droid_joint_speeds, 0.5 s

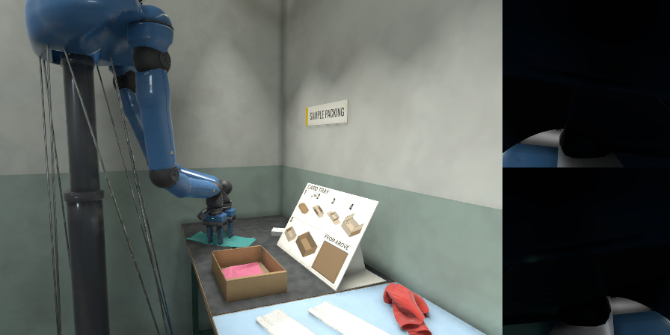R joints -31 0 77 0 -77 -5, 369 -40 14, 0 0 -100, 59 -81 0, 41. L joints -29 14 60 0 -74 -115, 444 15 15, 0 0 -100, -59 81 0, 45. Torso joints 842. Base. Camera -177 -1208 462, 53 84 -10, 85 -53 -1

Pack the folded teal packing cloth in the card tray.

[0.00, 0.00, 0.00, 0.00, 0.00, 0.00, 0.67, -0.01, 0.00, 0.01, 0.00, 0.00, 0.01, 0.64, 0.000, 0.000, 0.000, 0.000]
